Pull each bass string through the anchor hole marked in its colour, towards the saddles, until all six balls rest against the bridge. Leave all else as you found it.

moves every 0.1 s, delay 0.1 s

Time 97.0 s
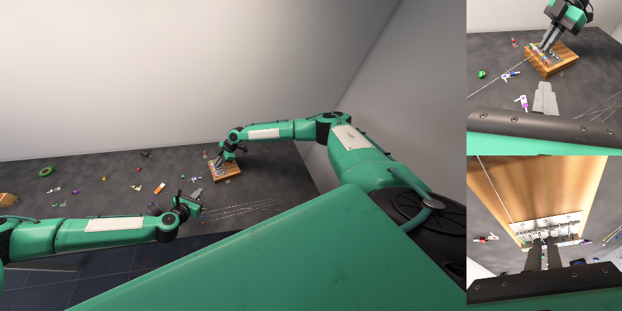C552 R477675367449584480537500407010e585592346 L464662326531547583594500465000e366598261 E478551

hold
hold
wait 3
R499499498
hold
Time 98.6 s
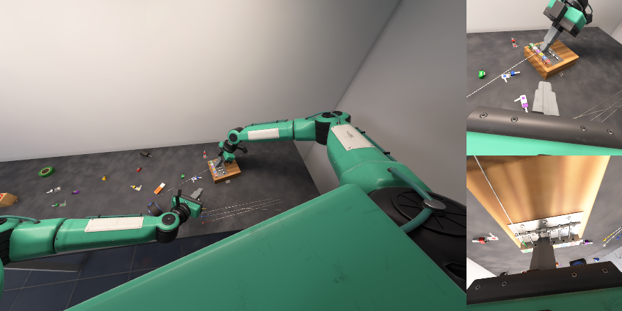C552 R477675367449584480537500407000e584591347 L464662326531547583594500465000e366598261 E478551

R510494503
R517494505
R524496508500500501500
R530498510499500502500
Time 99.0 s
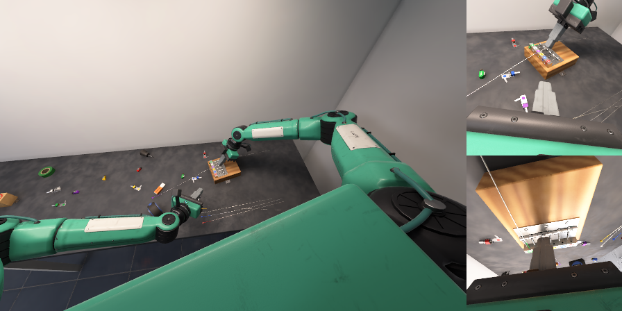C552 R484673369449583480537500407000e590590345 L464662326531547583594500465000e366598261 E478551

R536500513498500503500
R538500514498500504500e523501489
R538501513499500505500e521501489
R538502513499500504500e519503489
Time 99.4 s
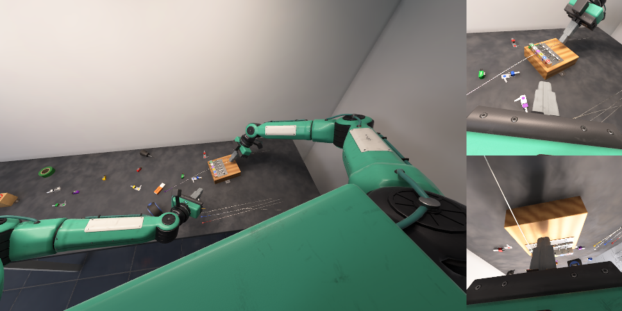C552 R500674376444580478537500407000e601590340 L464662326531547583594500465000e365598261 E478551

R539505513498500503500e515505490
R538507513498500503500e512507490
R536507513499500504500e509506492
R536508513499500503500e507505493
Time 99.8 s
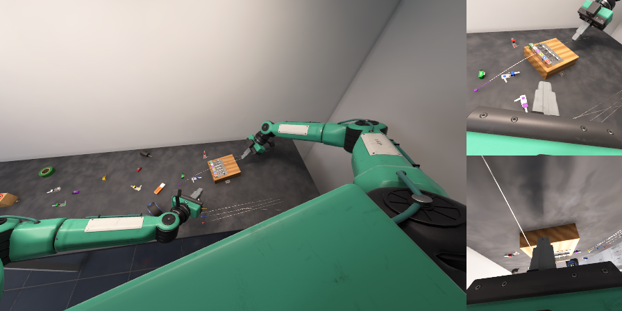C552 R517677382440576476537500407000e608592335 L464662326531547583594500465000e365598261 E478551

R538509514499500503500e505506494
R538509513499500503500
R537508512499500503500
R536507513499500503500
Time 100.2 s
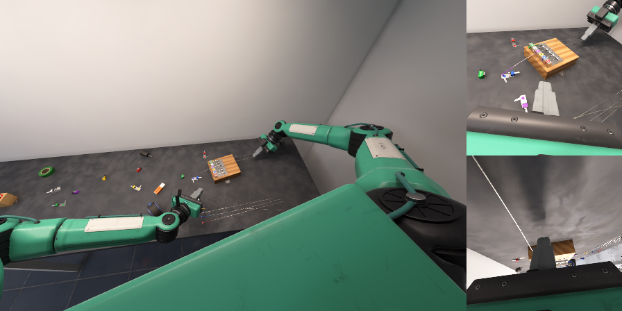C552 R533681389436573475537500407000e610595333 L464662326531547583594500465000e365598261 E478551

R536508512499500502500
R532507511
R526505509500500501500e491504503
R523504508e490503505
